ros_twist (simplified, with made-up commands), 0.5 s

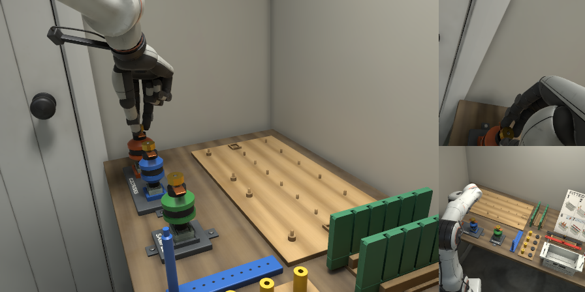R 564 54 983, -1 8 -100, 78 63 4, 13, tips 21 50 175, 35 86 178, 8 82 177, -15 61 80, -31 59 73. Camera 155 -610 1228, 65 66 -38, 69 -72 -5

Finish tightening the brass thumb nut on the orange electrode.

twist: {linear: {x: -0.002, y: 0.000, z: 0.000}, angular: {x: 0.01, y: -0.01, z: -0.50}}
gripper: {position: 0.000}
thumb: {thumb_x: 0.001, thumb_y: -0.005, thumb_z: 0.003}
index: {index_x: 0.001, index_y: 0.002, index_z: 0.000}
middle: {middle_x: 0.000, middle_y: 0.002, middle_z: 0.002}
ring: {ring_x: 0.000, ring_y: 0.000, ring_z: 0.000}
little: {little_x: 0.000, little_y: 0.000, little_z: 0.000}
